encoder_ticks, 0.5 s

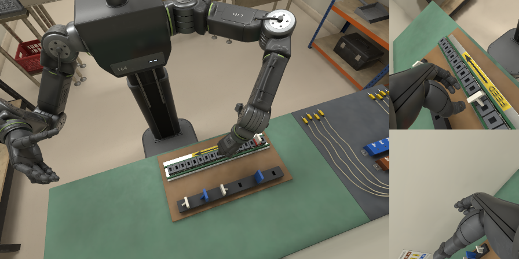R joints 14 38 17 133 68 -63 103, 483 -218 397, 36 93 8, 89 -32 -32, 81, tips 13 -10 103, 18 89 104, 3 90 105, -11 90 102, -24 88 86. L joints 93 53 -109 97 106 -60 -49, 484 227 114, -5 30 -95, -6 95 30, 23, tips 12 -21 104, 20 -56 105, 5 -56 105, -8 -34 49, -18 -34 45. Torso joints 796. Base. Camera 734 46 751, -50 11 -86, 31 95 -5
2211,2475,2237,3563,2827,1336,3222,81,13,-10,103,18,89,104,3,90,105,-11,90,102,-24,88,86,3104,2654,807,3153,3254,1360,1496,23,12,-21,104,20,-56,105,5,-56,105,-8,-34,49,-18,-34,45,796,0,0,2048

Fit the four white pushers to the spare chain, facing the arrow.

2211,2475,2237,3564,2826,1336,3223,81,13,-10,103,18,89,104,3,90,105,-11,90,102,-24,88,86,3064,2552,804,3169,2736,1620,1772,25,13,-20,104,20,-58,105,5,-58,105,-8,-34,53,-17,-33,49,796,0,0,2048
